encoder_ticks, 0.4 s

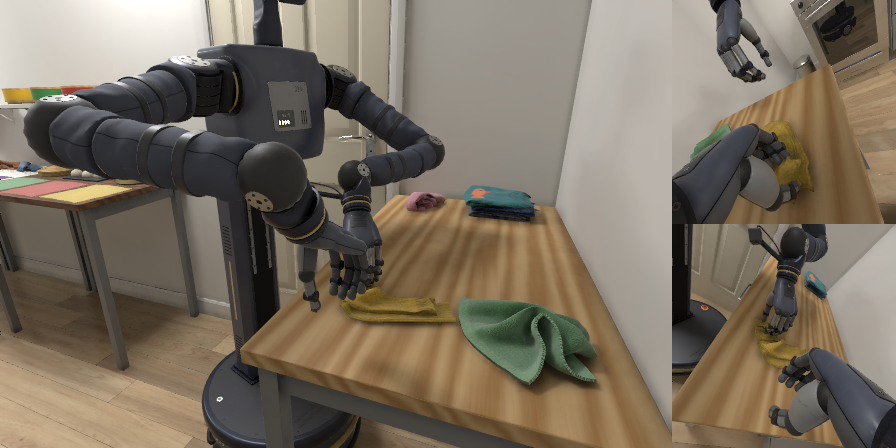R joints 68 60 -77 84 116 -74 -79, 506 -298 898, -1 0 -100, -8 100 0, 34, tips 15 22 124, 21 71 125, 4 72 125, -13 72 122, -28 74 109. L joints 57 15 -93 108 22 -64 57, 406 -112 818, 5 -5 -100, -70 71 -7, 32, tips 15 -23 124, 21 -70 125, 4 -70 125, -13 -71 122, -28 -73 109. Torso joints 698. Base. Camera 839 -647 1172, -63 71 -32, 75 66 -2
2822,2733,1175,3001,3372,1210,1147,34,15,22,124,21,71,125,4,72,125,-13,72,122,-28,74,109,2699,2220,985,3282,2304,1320,2699,32,15,-23,124,21,-70,125,4,-70,125,-13,-71,122,-28,-73,109,698,0,0,2048

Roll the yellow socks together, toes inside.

2822,2732,1175,2999,3373,1209,1146,35,15,22,124,21,71,125,4,72,125,-13,72,122,-28,74,109,2695,2219,983,3275,2300,1326,2698,31,15,-24,124,21,-68,125,4,-71,125,-13,-68,122,-28,-70,109,698,0,0,2048
